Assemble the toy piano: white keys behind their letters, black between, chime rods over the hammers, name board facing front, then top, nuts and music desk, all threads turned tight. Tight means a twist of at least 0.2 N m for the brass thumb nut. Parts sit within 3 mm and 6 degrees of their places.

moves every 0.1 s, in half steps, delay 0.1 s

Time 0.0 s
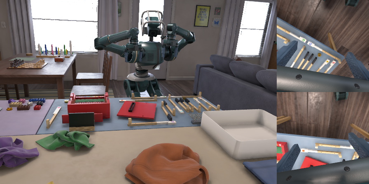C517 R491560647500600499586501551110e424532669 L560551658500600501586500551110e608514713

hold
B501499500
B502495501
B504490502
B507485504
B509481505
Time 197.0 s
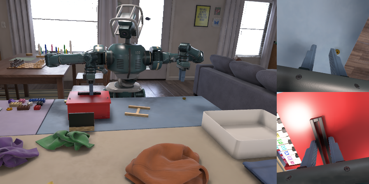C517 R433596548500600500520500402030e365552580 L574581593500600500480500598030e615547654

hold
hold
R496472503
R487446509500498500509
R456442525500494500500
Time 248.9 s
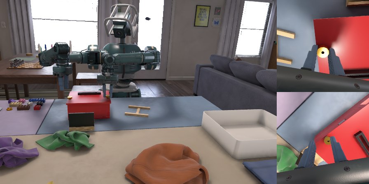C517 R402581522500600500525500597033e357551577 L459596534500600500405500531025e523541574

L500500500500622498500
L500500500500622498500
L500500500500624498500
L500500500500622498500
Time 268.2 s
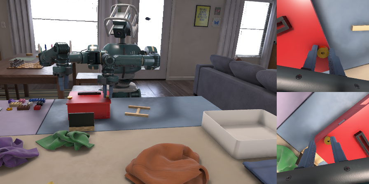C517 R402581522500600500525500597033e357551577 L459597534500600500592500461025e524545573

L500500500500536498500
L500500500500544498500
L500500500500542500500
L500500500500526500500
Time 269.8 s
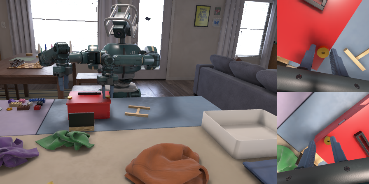C517 R402581522500600500525500597033e357551577 L459597534500600500581500559033e524544573

L500500500500558498500
L500500500500562500500
L500500500500528500500
hold
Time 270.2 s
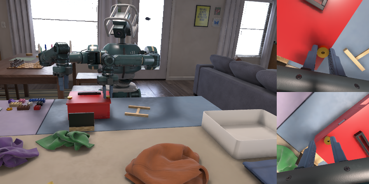C517 R402581522500600500525500597033e357551577 L459597534500600500592500540025e524544573

L500500500500502500500
hold
hold
L500500500500524500500
L500500500500544500500
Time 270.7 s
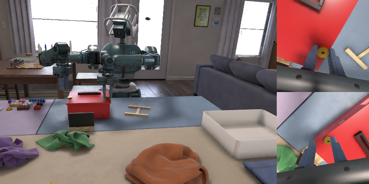C517 R402581522500600500525500597033e357551577 L459597534500600500594500534025e524544573

L500500500500534500500
L500500500500514500500
hold
hold
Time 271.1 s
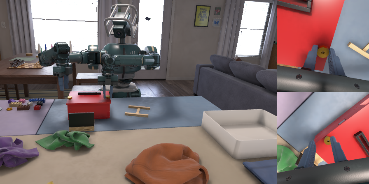C517 R402581522500600500525500597033e357551577 L459597534500600500598500519025e524545573

L500500500500520500500
L500500500500540500500
L500500500500550500500
L500500500500548500500
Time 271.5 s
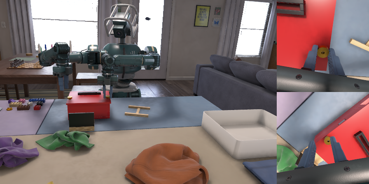C517 R402581522500600500525500597033e357551577 L459597534500600500600500496024e524545573

L500500500500532500500
hold
hold
hold
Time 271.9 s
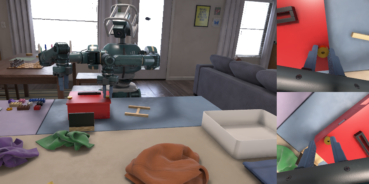C517 R402581522500600500525500597033e357551577 L459597534500600500599500483023e524545573

L500500500500502500510
hold
hold
hold
hold
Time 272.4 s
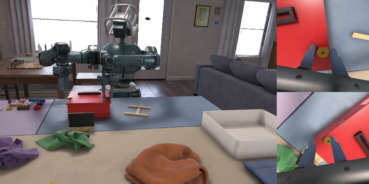C517 R402581522500600500525500597033e357551577 L459597534500600500598500482033e524545573

hold
R507492495500484500489 L505474503
R514484487500466500500e514480487 L514448510
R521490482500446500500e515480485 L543438524
R524502477500432500500 L573448541
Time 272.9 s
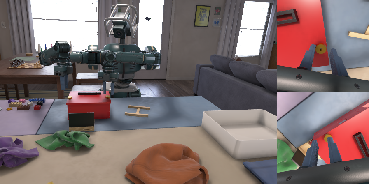C517 R405579519500600500504500600022e359548575 L462588536500600500598500482033e528541573

R528510474500424500500 L593464551
R527512472500422500500 L600480556
R527510472500422500500 L601486558
R529510472500424500500 L598488556500500498500
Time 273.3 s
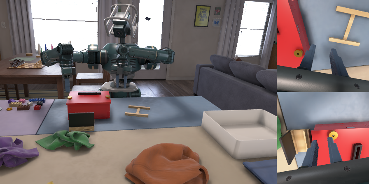C517 R410582514500600501451499587022e365548569 L482583547499600500598501482033e551538578

R527512472500424498500 L580490546
R528512474500424498500 L559494533
R528512474500424498500 L532496518
R527512472500422500500
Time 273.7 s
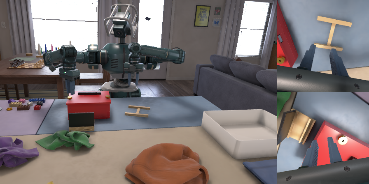C517 R417584508500600501409500543022e371549565 L495581555500600499598500482033e564538583

R527512472498422500500
R527510472498422500500
R530510474500424498500
R527510472500424498500
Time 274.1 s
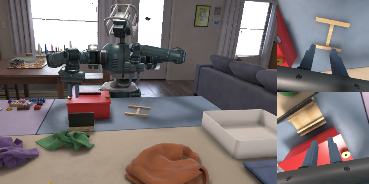C517 R422586502500600501400500495022e378549561 L495581555500600500598500482033e564538583

R527510472500424500500
R528510474500424500500
R530510474500424500500
R527512472500422498500
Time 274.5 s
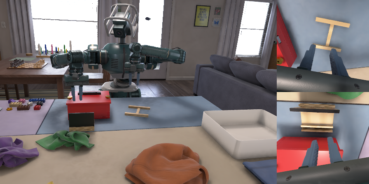C517 R428589497500600501417500444022e386549557 L495581555500600500598500482033e564538583

R527510472500422498500
R528510474500424500500
R529510472498424500500
R527510472498424498500
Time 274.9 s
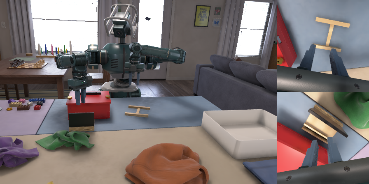C517 R434591491499600501459500409022e394549554 L495581554500600500598500482033e564538583

R527510472500424498500
R526512475500426500500
R522514479500438500500
R515516485500456500500
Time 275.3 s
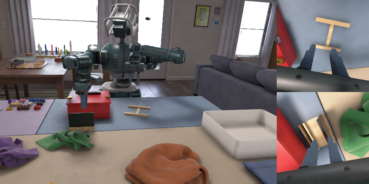C517 R439593486500600501509501400022e404549552 L495581554500600500598500482033e564538583

R509512492500476500500
hold
hold
hold
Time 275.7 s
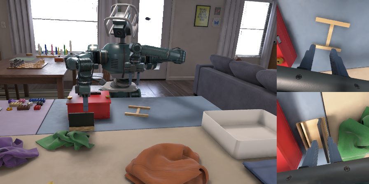C517 R440595485500600501520501402022e406549551 L495581555500600500598500482033e564538583

R496526499
R496552499498502498500
R496564501
R498560500
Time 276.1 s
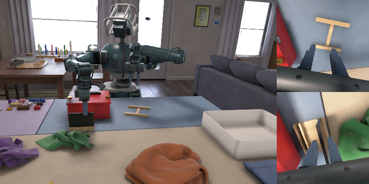C517 R440603485500600500519500402022e404553552 L495581554500600500598500482033e564538583

R500556500
R500550500
R500530500
hold
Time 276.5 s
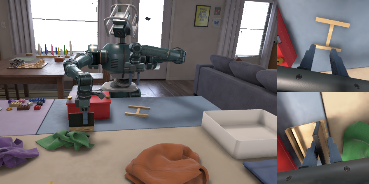C517 R439613485500600500519500402022e404558552 L495581554500600500598500482033e564538583

hold
R500500500500500500478
hold
hold
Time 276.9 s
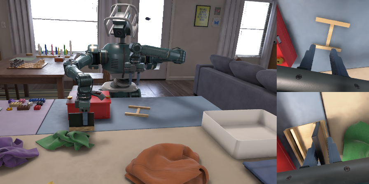C517 R439613485500600500519500402011e404558552 L495581554500600500598500482033e564538583

hold
hold
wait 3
R500470502
R501438506
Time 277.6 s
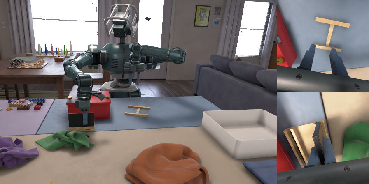C517 R439613485500600500519500402008e404557552 L495581554500600500598500482033e564538583

R500408522
R498400543500500502500
R493410569
R491428591501500504500
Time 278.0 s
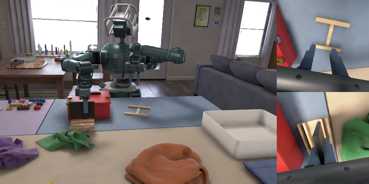C517 R439594491500600499519499402008e395549554 L495581554500600500598500482033e564538583

R490448608501500504500
R492460616501498504500e425476533
R491468620e430470536
R491470620503500504500e440466536
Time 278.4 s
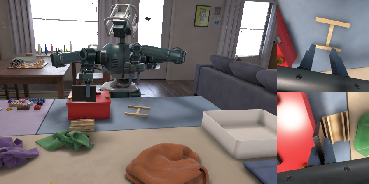C517 R437583516497600498520498402008e379545560 L495581554500600500598500482033e564539583

R491470620e452466534
R493472620503500504500e457470533
R493484609501500504500
R492502593501500504500
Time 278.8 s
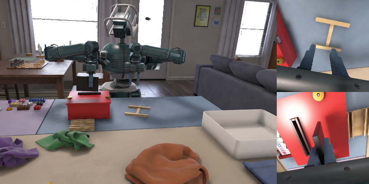C517 R436578538495600498520499402008e369539567 L495581554500600500598500482033e564539583

R495526560
R497540529
R500532508
hold
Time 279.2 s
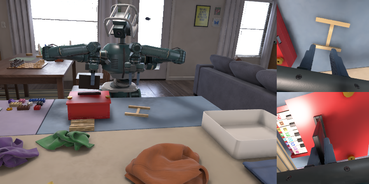C517 R435583549494600498520499402008e366542569 L495581554500600500598500482033e564539583

hold
R500500500
hold
R502502500
R502504500
R502506500
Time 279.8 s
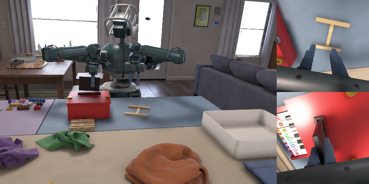C517 R435584549494600498520499402008e367542569 L495581554500600500598500482033e564539583

R500506500
R500506500
R500506500
R502506500
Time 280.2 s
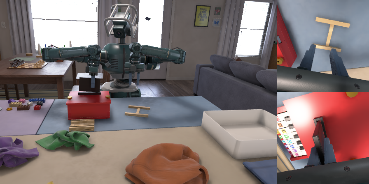C517 R435585549494600498520499402008e366543569 L495581554500600500598500482033e564539583

R504506501
R504506501
R502508502
R502508500501500496500
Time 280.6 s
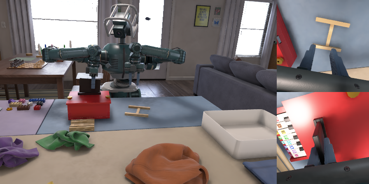C517 R435587549493600498520500402008e367543568 L495581554500600500598500482033e564539583

R500508500503500493500
R500506500502500491500
R500506500502500491500
R500506500500500492500
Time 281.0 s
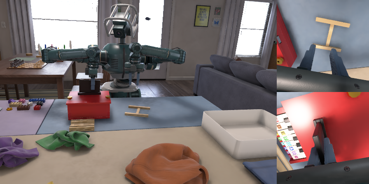C517 R435588549497600500520500402008e365545570 L495581554500600500598500482033e564539583

R500508500
hold
hold
R500502500502500500510
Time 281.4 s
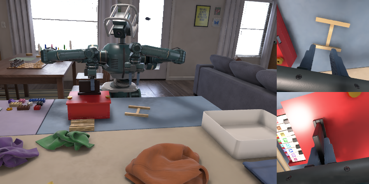C517 R435589549500600500520499402008e363545571 L495581555500600500598500482033e564539583

R500502500502500500508
hold
hold
hold
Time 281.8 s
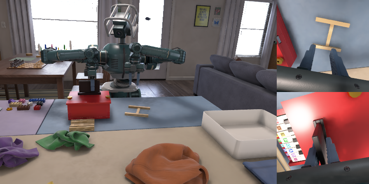C517 R435589549500600500520500402016e364546571 L495581554500600500598500482033e564539583

hold
hold
R500468500
R500434500
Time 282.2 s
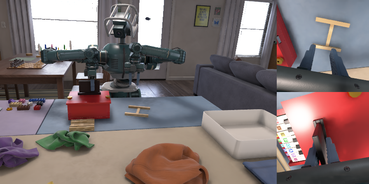C517 R435589549500600501520501402016e364545571 L495581554500600500598500482033e564539583

R492406500
R475404497500500500540
R434436494500500500540e464482537
R397478493500500500540
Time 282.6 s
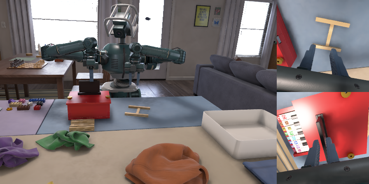C517 R431571548501600500520500402023e362539574 L495581554500600500598500482033e564539583

R374500492500500500540
R372504490500500502540
R372504490500500502540
R374504492498500502533
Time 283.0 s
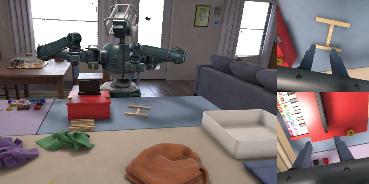C517 R406570546501600500520500402059e348545590 L495581554500600500598500482033e564539583

R374504492
R380504491
R401502493
R426502494
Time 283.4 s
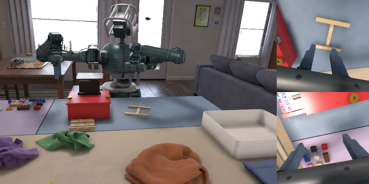C517 R380571545500600500520500402088e342548603 L495581555500600500598500482033e564539583

R460502495
hold
R500500500
hold
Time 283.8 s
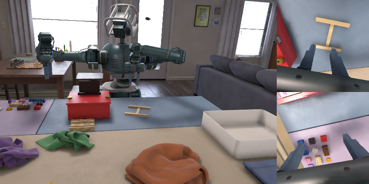C517 R373571544500600500520500402088e341549605 L495581554500600500598500482033e564539583

hold
hold
hold
hold
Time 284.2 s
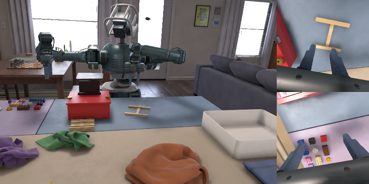C517 R373571544500600500520500402088e341549605 L495581554500600500598500482033e564539583

hold
hold
hold
hold
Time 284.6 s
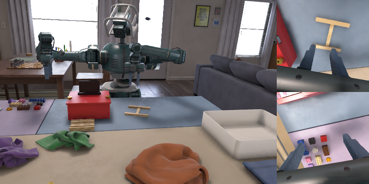C517 R373571544500600500520500402088e341549605 L495581554500600500598500482033e564539583

done
